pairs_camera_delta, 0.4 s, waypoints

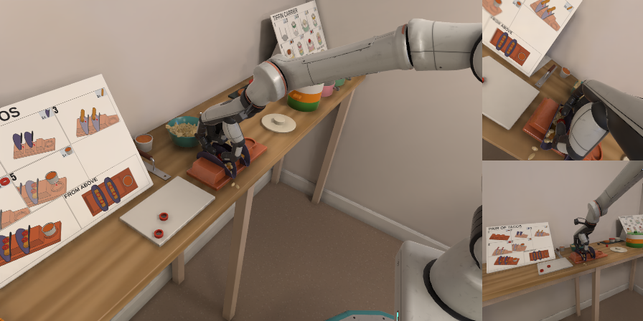R -61 -11 961, -5 81 58, -83 -36 42, 9, tips 25 45 155, 25 86 157, 10 63 95, -14 59 86, -30 57 78. Base. Camera 1491, 9 -79 -60

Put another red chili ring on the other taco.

position x=-8 y=-12 z=-32 rotation rx=+0.3 ry=+0.3 rz=+0.5 grip=+5 thumb thumb_x=+0 thumb_y=-4 thumb_z=+0 index index_x=-1 index_y=+6 index_z=+0 middle middle_x=+0 middle_y=-1 middle_z=+5 ring ring_x=+0 ring_y=+0 ring_z=+3 little little_x=+0 little_y=-1 little_z=+2
